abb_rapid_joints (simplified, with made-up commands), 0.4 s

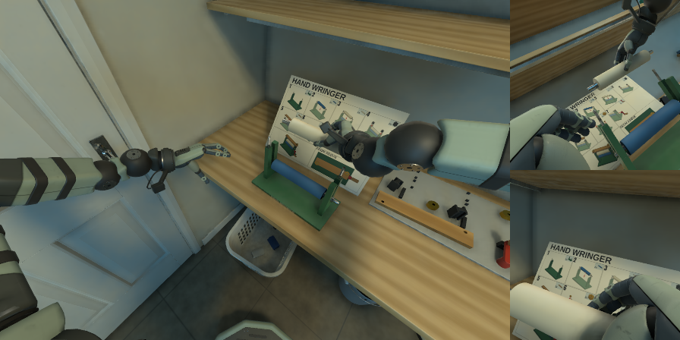R joints 138 38 52 120 47 32 30, 578 -131 260, 50 51 -70, 82 -54 19, 33, tips 12 16 104, 17 63 105, 3 61 105, -11 57 102. L joints 127 50 17 103 -37 -23 -62, 522 154 175, 11 -66 -74, -56 57 -60, 81, tips 13 10 103, 18 -89 104, 3 -89 105, -11 -90 102. Torso joints 734. Base. Camera 135 8 606, 67 6 -74, 9 -100 0
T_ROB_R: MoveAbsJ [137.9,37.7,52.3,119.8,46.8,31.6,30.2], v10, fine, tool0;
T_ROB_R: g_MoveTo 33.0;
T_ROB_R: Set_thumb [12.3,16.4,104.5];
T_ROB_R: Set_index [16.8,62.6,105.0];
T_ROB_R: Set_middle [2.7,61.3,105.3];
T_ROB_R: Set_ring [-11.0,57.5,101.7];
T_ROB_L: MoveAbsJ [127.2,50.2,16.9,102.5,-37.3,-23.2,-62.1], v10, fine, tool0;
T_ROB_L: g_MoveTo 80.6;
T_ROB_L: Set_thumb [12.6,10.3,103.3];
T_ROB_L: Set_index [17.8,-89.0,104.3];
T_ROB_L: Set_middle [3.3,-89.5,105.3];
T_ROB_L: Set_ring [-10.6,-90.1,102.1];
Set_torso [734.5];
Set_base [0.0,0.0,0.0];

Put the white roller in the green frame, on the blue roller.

T_ROB_R: MoveAbsJ [133.6,22.6,53.4,117.4,56.8,35.6,47.5], v200, fine, tool0;
T_ROB_R: g_MoveTo 18.0;
T_ROB_R: Set_thumb [15.4,46.9,93.9];
T_ROB_R: Set_index [17.1,45.0,100.6];
T_ROB_R: Set_middle [3.7,51.9,102.4];
T_ROB_R: Set_ring [-10.6,54.3,100.8];
T_ROB_L: MoveAbsJ [127.5,50.3,16.8,102.8,-37.2,-23.1,-62.3], v10, fine, tool0;
Set_base [0.0,0.1,0.0];
